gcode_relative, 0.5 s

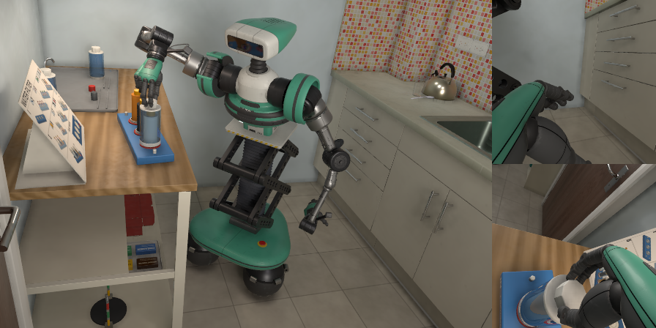R 551 -167 1038, 0 -1 -100, 96 29 0, 35, tips 16 22 124, 23 70 125, 6 73 125, -10 41 57, -22 41 52. L -112 350 433, -77 32 -55, 60 63 -48, 96, tips 15 12 123, 21 -106 124, 4 -106 125, -13 -107 122, -28 -104 102. Base. Camera 1581 696 1532, -80 -38 -47, -48 87 12

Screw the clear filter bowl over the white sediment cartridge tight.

T1 G91 G1 X3.1 Y0.4 Z-0.2 A1.0 B-0.4 C-55.8 S20.2
T1 M100 (middle) 0.5 -1.2 -0.4
T1 M100 (ring) -0.9 0.7 -0.8
T1 M100 (little) -0.6 1.6 -1.3
